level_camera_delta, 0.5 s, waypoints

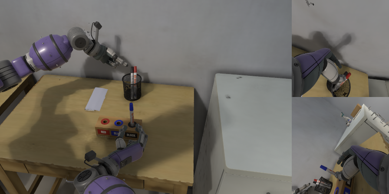R -50 587 553, -2 0 100, 100 5 2, 25, tips 15 27 124, 24 67 126, 6 66 125, -10 40 67. L -91 548 890, 85 49 -22, 11 -56 -82, 14, tips 15 -26 125, 15 -67 125, 6 -44 74, -10 -40 66. Base. Camera 1428, 0 63 77, 100 0 0

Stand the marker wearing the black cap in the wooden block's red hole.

R500500500500500500501t500500500i500500500m500500500r500499500 L525515494500502496490t500491500i500505500m500500500r500500499 B500500500
